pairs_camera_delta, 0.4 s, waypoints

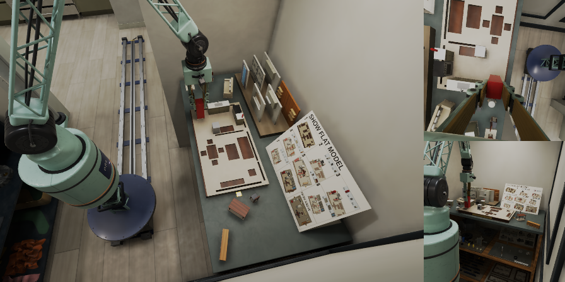R -64 -192 1076, 1 55 83, -98 17 -10, 39. Base. Camera 949, -1 -54 -84

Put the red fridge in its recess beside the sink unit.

position x=-1 y=-17 z=+22 rotation rx=+1.1 ry=+0.3 rz=+0.1 grip=-9 | base forward=+0 left=+0 turn_left=+0.0
